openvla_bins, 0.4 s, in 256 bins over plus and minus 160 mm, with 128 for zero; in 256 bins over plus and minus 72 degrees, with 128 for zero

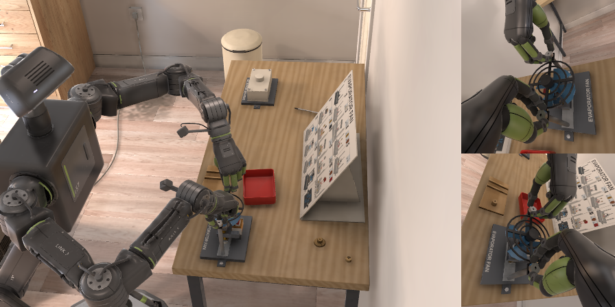R -32 185 1601, 6 76 65, 55 -57 61, 11, tips 15 34 124, 24 61 125, 6 60 124, -10 40 61, -21 39 55. L -10 92 1706, 7 75 66, -37 -59 72, 11, tips 16 -33 124, 23 -59 125, 6 -59 125, -10 -40 61, -21 -40 55. Base. Camera 2193, -7 -75 -65

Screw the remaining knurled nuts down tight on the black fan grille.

128 128 128 133 182 175 0 128 129 127 127 127 128 128 128 128 128 129 125 127 129 126 129 128 129 133 182 175 0 128 128 128 128 128 128 128 128 128 128 127 127 127 128 126 128 128 128
